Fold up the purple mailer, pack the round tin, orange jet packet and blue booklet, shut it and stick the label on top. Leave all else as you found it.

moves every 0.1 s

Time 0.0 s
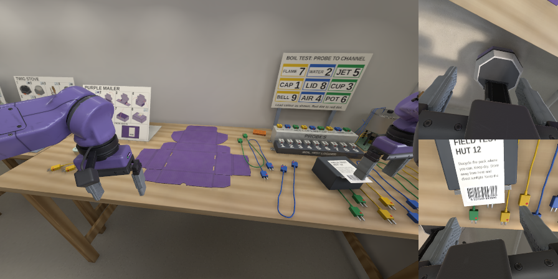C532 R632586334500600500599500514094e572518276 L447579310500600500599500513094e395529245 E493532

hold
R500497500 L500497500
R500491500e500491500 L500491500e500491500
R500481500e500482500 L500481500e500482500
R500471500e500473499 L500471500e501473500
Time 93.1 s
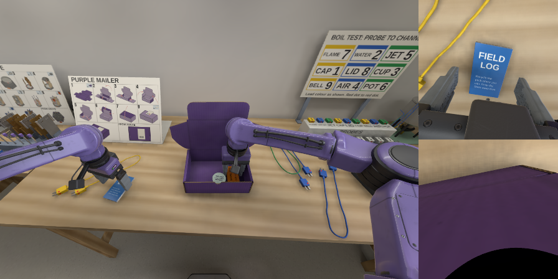C543 R526626336500600500600500501050e599563295 L419621320500600500596500473090e376550250 E500543

hold
hold
hold
R500478499 L500512500500500500488
R500457499e499479496 L500523501
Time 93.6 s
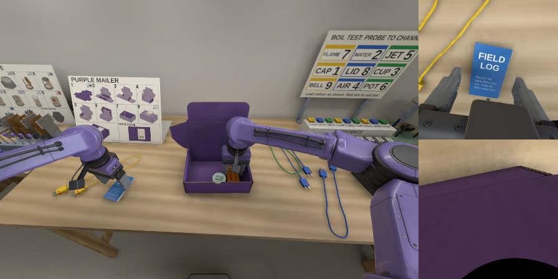C543 R526624336500600500600500501050e599562295 L419622320500600500596500473078e376551250 E500543

R500437500e499469493 L500524500
R501431499e497467492 L500516500500500500460
R505433498500497500500e500469490 L500507500500500500460
R511439496500494500506e503473489 L500500500500500500490
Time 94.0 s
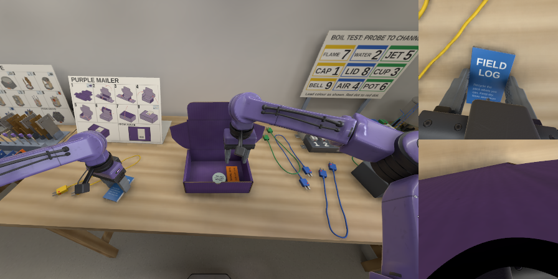C543 R527604336500600500600500502050e599553293 L419627321500600500596500473057e376551252 E500543

R515452496500488500500e507482489 L501486500500500500490
R517463496500482499507e510490490 L502469500500500500490
R519473495500478499500 L508455502
R521477494500476499504 L515448503
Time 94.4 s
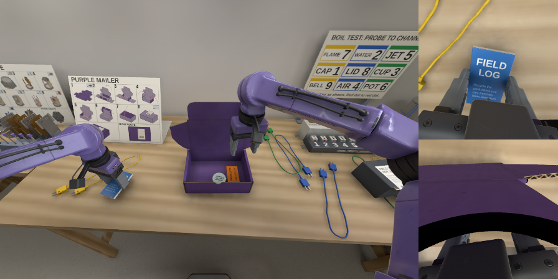C543 R532592334500600500598500519065e602549289 L421619321500600500596500473057e377550250 E500543

R523479493500475500500 L523449505e515470507
R525481493499475500505 L527453506
R525481493499475500500 L522466505
R526482493499475500505
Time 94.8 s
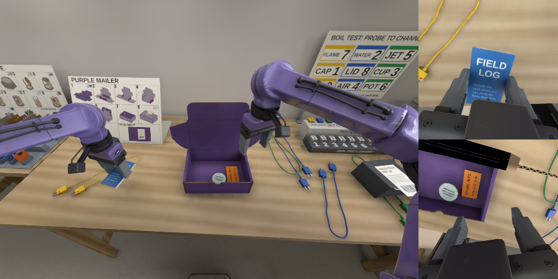C543 R539587332500600500590500544075e606549286 L427606322499600500596501473057e381541253 E500543

R525482493500475499500e515504489
R525481492500475499505
R525481493500475499500
R524482493500477500500
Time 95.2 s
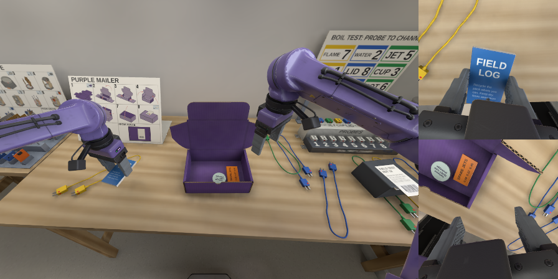C543 R547581330500600500575500566080e611549282 L428604322500600500596500473057e382539253 E500543

R518487495500483500500
R511493497500490500500
hold
R501499500
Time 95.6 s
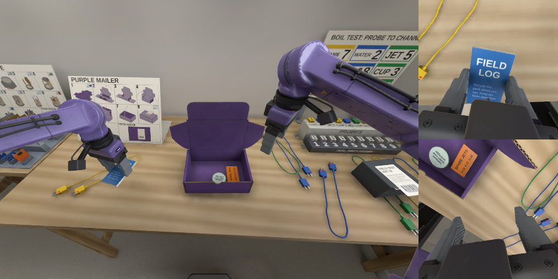C543 R551578329500600500566500575080e614550280 L428604322500600500596500473057e382539253 E500543

hold
hold
L522497504500497500500
L543494508500495500500
L562492512500492500500e539468533
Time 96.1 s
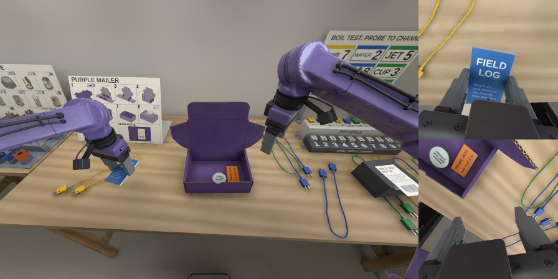C543 R551578329500600500566500575080e614549280 L433604323500600500597500475057e385536256 E500543

L571491513500492500500e546469536
L574491513500491499500e549473536
L574491513500491499500e553476534
L575491513501491499500e555480532
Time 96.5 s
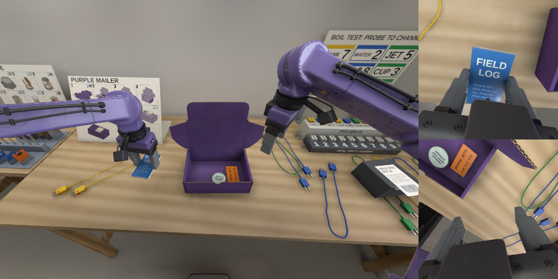C543 R551578329500600500566500575080e613549280 L453601327499600499599501483057e399527267 E500543

L575491513501491499500
L576491513501492499500
L575492513500492499500
L574495513500491499500e561496524
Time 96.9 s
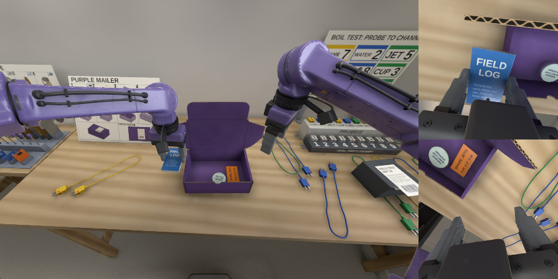C543 R551578329500600500566500575080e613549280 L476598332499600500600501492057e418522275 E500543

L571502512500491499500e558502523
L556522509501493499500e546510523
L539544506e533516522
L520561503e520521522
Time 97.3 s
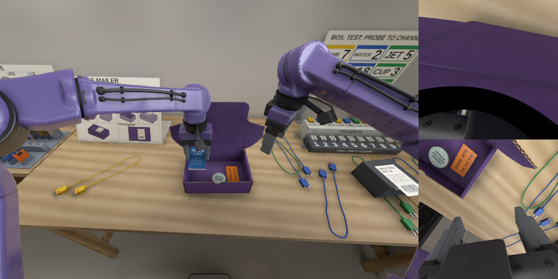C543 R551578329500600500566500575080e613549280 L494603335499600499600501500057e433524283 E500543

L509568502e513523522
L502563501e509522519
L500553500e507519516
L500535500
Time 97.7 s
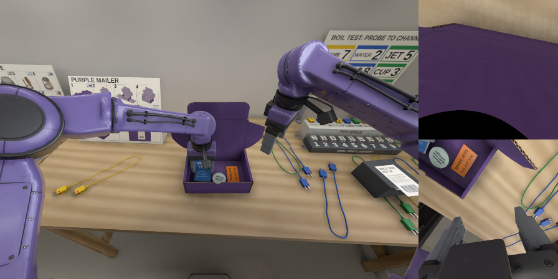C543 R551578329500600500566500575080e613549280 L497622335500600500600500501057e437531289 E500543

R501498501500499500503 L500519500500500500510
R502491508500492500500 L500507500500500500506
R504483518500485500500 L500498500
R503481528500478500500e483499515 L499477500
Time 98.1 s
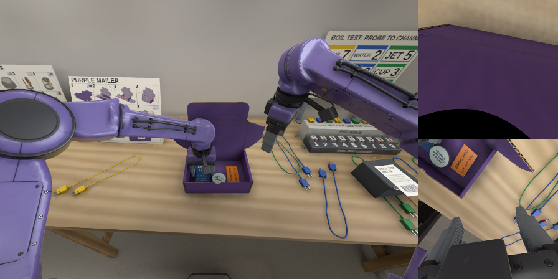C543 R551576331500600500562500578083e612549281 L497627335500600500600500501063e438533290 E500543

R501483535500475500505e478498518 L499454500
R497489539500474500500e474497520 L496434500
R495492542500474500500e470495520 L492426499500500500490
R494495543500474500500e468494519 L477430498500501498500
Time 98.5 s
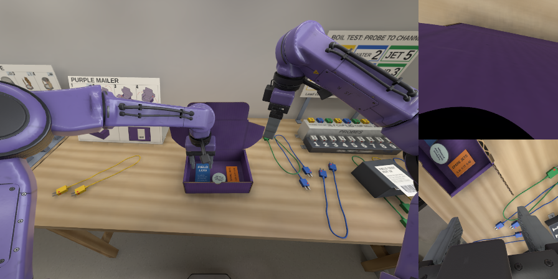C543 R551572342500600499539501592088e605548286 L496611335500600500600500501053e435527285 E500543

R493496544501473500505e466495519 L462439498500502496488
R491496542501473500500e464494518 L444455498500504495500
R485497539501474499500e460496518 L432469497500505494488
R472499532501479499500e456497518 L425480498500505493500
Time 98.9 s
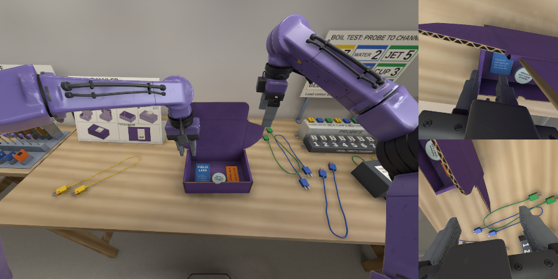C543 R548571355500600499512501599093e594546292 L482595335505600501600495498029e421522277 E500543

R457501525501485500500e451499518 L426485503500505492483
R442504516e448500516 L439485520500506492500
R432507509e446501513 L457483539500506491488
R427514503501499500500e447504510 L481482557500506492500
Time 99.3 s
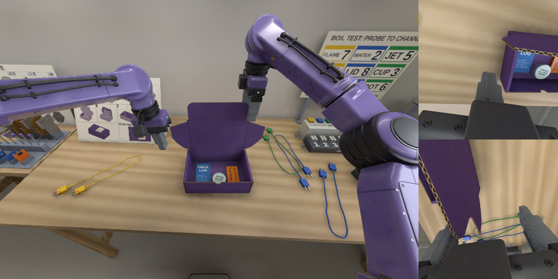C543 R534571361500600499499501600093e579546297 L463590339514599501599486492000e405527272 E500543

R431519500e451506508 L500483565500505492500
R449517499 L508488551500504495500
R470511498 L508493531
hold
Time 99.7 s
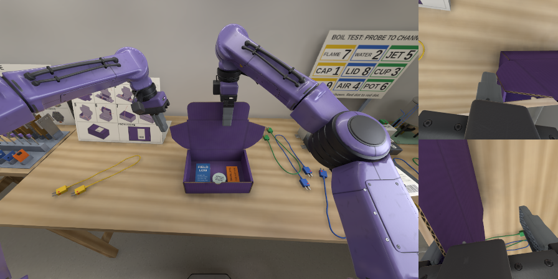C543 R517576361500600499499501600093e566547298 L463585355521598499597480487000e412531281 E500543

hold
R499499499
hold
hold
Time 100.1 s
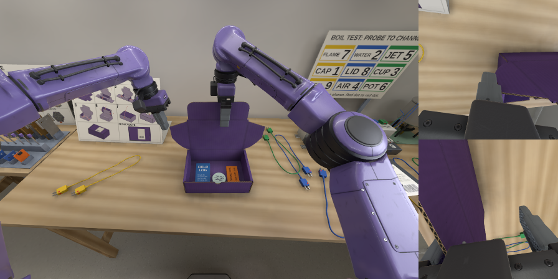C543 R515576361500600500499500600093e565547299 L463585356521598500597479487000e413532282 E500543

R501503497
R501506493
R501508484
R500508477
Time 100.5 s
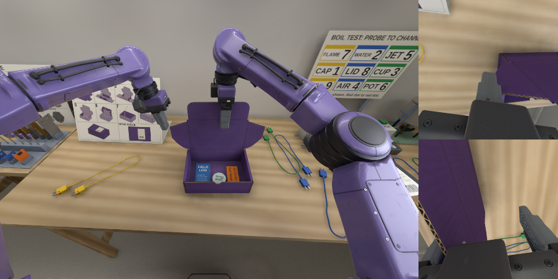C543 R515577359500600500499500600093e568547299 L463585356521598500597479487000e413532282 E500543

R500507472503500500500
R500508468506500500500e537502495 L500500500
R500516465510500500500e543507494
R500525465513500500500e544513494
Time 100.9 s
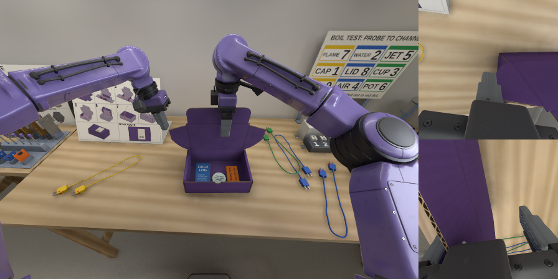C543 R515579351500600505500495600093e579547298 L463585356521598500597479487000e413532283 E500543

R500536473516500500500e541518495
R500546484517499500500e535524497
R500554502518499500500e526532501
R500547514517499500500e516530503
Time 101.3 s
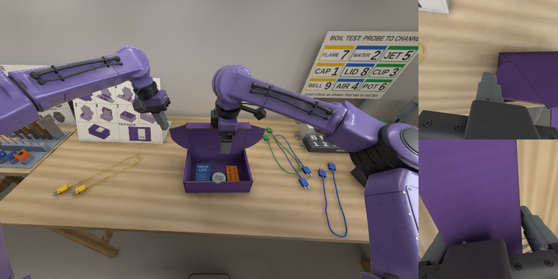C543 R515589344500597522499478597093e590552297 L463585356521598500597479487000e413532283 E500543

R500517515506500500500e502513503
R501483509493500500500e487492503
R505459502482500500500e481476500
R512452496478500500494e482470497
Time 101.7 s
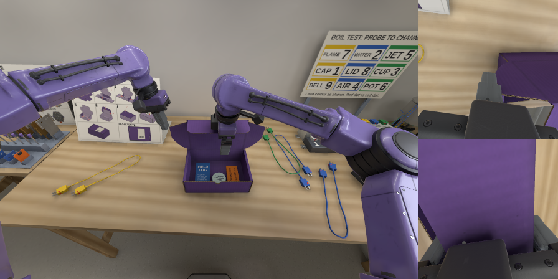C543 R516590347500597522499478597093e589554297 L463585356521598500597480487000e413532282 E500543

R530457495480504502500e500475491
R549464497485508504494e521482484
R564469500490512506500e536490480
R570473502493515507491
